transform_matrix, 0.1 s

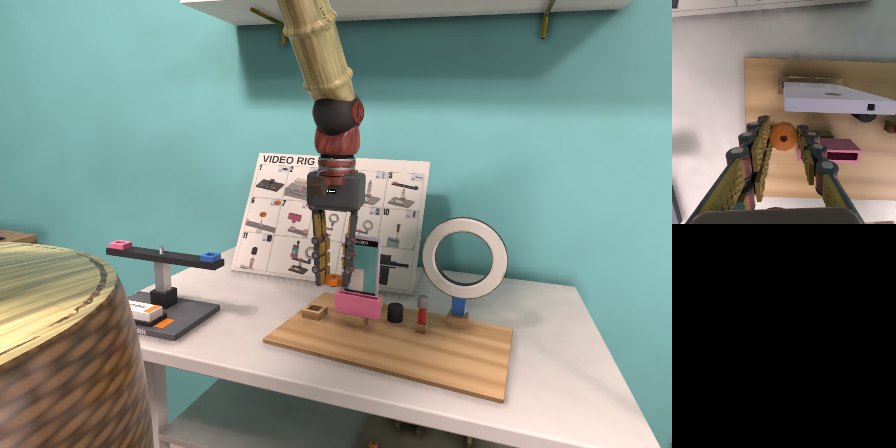R 583 -178 883, 1 -1 -100, -5 -100 1, 30. Camera -148 -388 1142, 94 27 -22, 28 -96 3
matrix: 0.999 -0.049 0.006 0.583 -0.049 -0.999 -0.006 -0.178 0.007 0.006 -1.000 0.883; gripper: 0.030

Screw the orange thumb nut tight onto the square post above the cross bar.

matrix: 0.992 0.126 0.006 0.580 0.126 -0.992 -0.005 -0.155 0.006 0.005 -1.000 0.910; gripper: 0.018
